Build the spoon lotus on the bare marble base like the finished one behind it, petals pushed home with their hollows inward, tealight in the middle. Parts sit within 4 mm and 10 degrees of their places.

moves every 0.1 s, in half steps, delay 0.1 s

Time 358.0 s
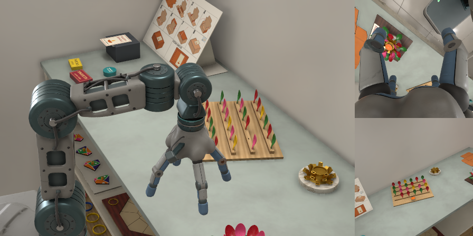C532 R513710516500600500467500594160t500407658i593500658m500593658r407500658e443654503

hold
R500496500
R500484500e500484500
R500466500e500466500
R500452500e500454500
R500444500e502454501
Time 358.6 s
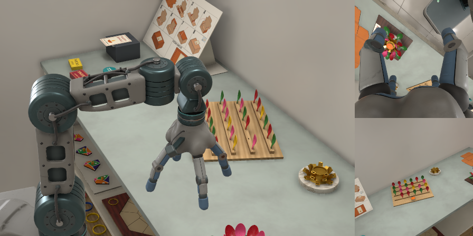C532 R513704516500600500467500594160t500407658i593500658m500593658r407500658e443648503

R500446500e502456501
R500454500e500458500
R500462500e500458500
R500460500e500458500
R500460500e500458500
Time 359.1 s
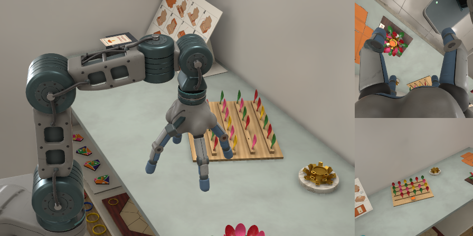C532 R513691516500600500467500594160t500407658i593500658m500593658r407500658e443637504

R500460500e500458500
R500470500e498458499
Re498472499
R500496500
hold
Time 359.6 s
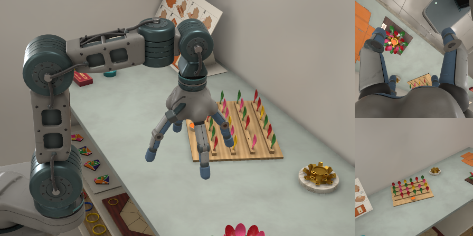C532 R513686516500600500467500594160t500407658i593500658m500593658r407500658e443629503

hold
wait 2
B500500501
B500500505
B499500511
B499500519
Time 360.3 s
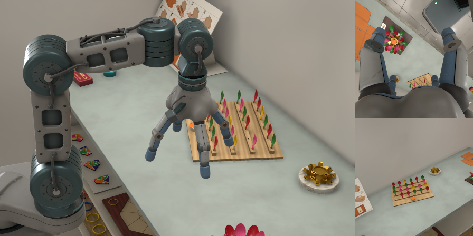C532 R513685518500600500466500594160t500407658i593500658m500593658r407500658e443629504

B498500525
R499500502 B498500530
B498500536
R499500502 B498500541
B497500547
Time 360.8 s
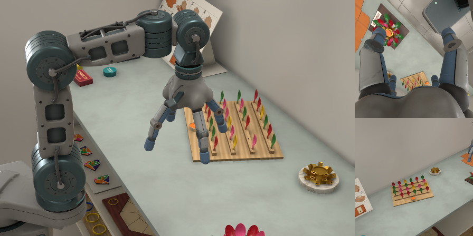C532 R510685533500600500455500589160t500407658i593500658m500593658r407500658e442629511

B496500552
B496500557
B496500561
B496500565
B496500569
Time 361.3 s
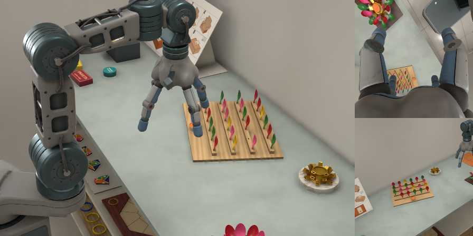C532 R501685558500600500436500577160t500407658i593500658m500593658r407500658e440629522

R499498502 B496500573
R499500502 B495500576
B495500579
B495500581
B495500583
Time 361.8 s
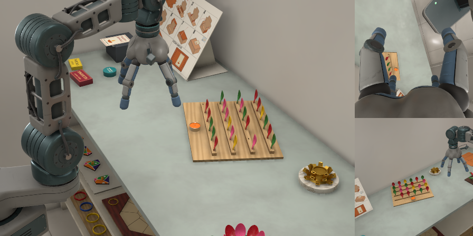C532 R481685588500600500417500556160t500407658i593500658m500593658r407500658e433629535

B494500585
B494500586
B494500587
B495500587
B495500586
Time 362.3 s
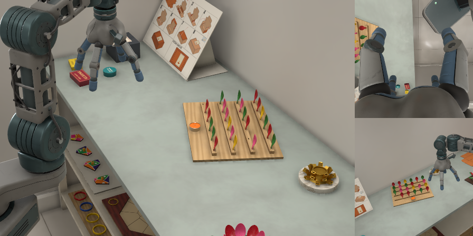C532 R450685613500600500404500527160t500407658i593500658m500593658r407500658e421629547

B494500585
B494500584
B495500583
B495500580
B495500577
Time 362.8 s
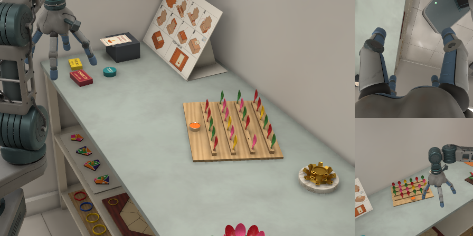C532 R414686626500600500400500496160t500407658i593500658m500593658r407500658e406629555

B495500574
B495500571
B495500566
B496500562
B496500557
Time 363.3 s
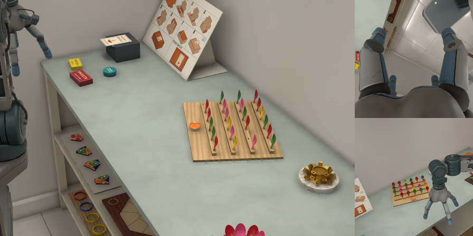C532 R382685628500600500405500470160t500407658i593500658m500593658r407500658e393629557

B496500552
B497500547
B497500542
R502500501 B498500536
B498500530
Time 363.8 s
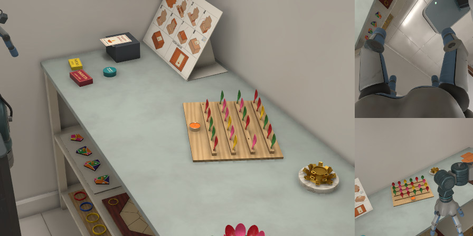C532 R361685625500600500411500454160t500407658i593500658m500593658r407500658e384629557

B498500524
B498500518
R502500501 B499500511
B500500505
B506500501
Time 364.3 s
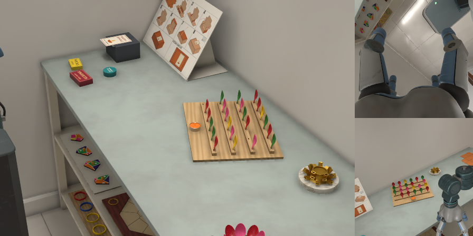C532 R354685623500600500414500449160t500407658i593500658m500593658r407500658e381629556

B520500500
B534500499
B540500497
B535500497
B522500497
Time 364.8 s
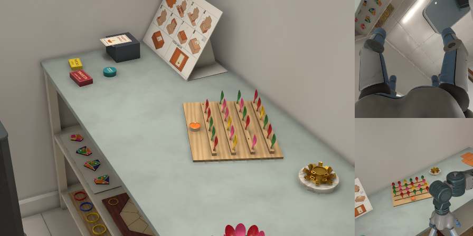C532 R345686637500600500414500449160t500407658i593500658m500593658r407500658e372629570

B508500496
B502500493
B502500489
B506500482
B509499474
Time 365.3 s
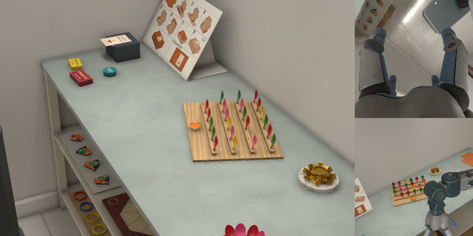C532 R348685640500600500412500452160t500407658i593500658m500593658r407500658e373629573

R502500501 B511499467
B512499461
B514499455
B516499449
B518499444
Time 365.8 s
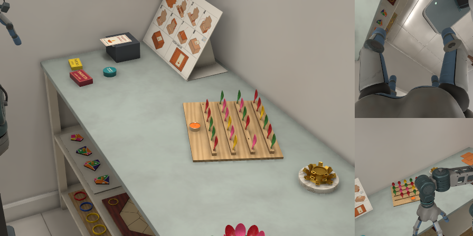C532 R365685649500600500406500466160t500407658i593500658m500593658r407500658e379629578

R502500501 B519499439
B521498434
B522498430
B523498428
B524498425
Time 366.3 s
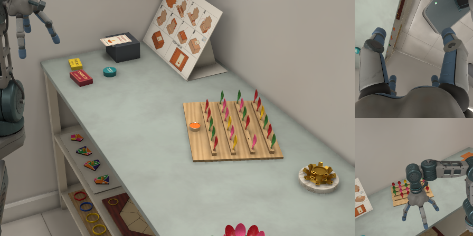C532 R395685657500600500400500491160t500407658i593500658m500593658r407500658e390629586

B526498421
R502500501 B526498419
B526498418
B527497417
B527497416
